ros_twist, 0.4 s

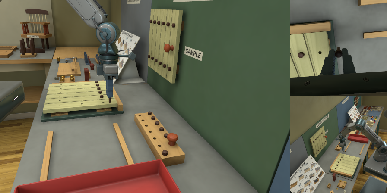R 536 91 911, 0 0 -100, 21 -98 0, 13. Base. Camera 581 -662 1212, 11 92 -38, 99 -10 5

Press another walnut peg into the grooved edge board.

twist: {linear: {x: -0.064, y: 0.098, z: 0.001}, angular: {x: 0.00, y: 0.00, z: 0.00}}
gripper: {position: 0.000}
cmd_vel: {linear: {x: 0.000, y: 0.000}, angular: {z: 0.000}}
